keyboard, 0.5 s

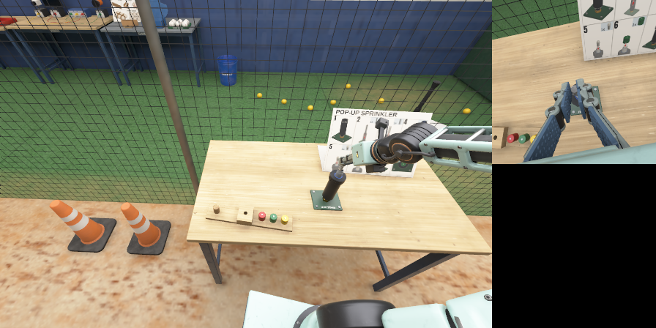R 344 517 490, -3 81 59, 100 -1 6, 12. Base. Camera 778, 0 74 68, 100 0 0

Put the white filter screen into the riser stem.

> d2 f17 w1 x3
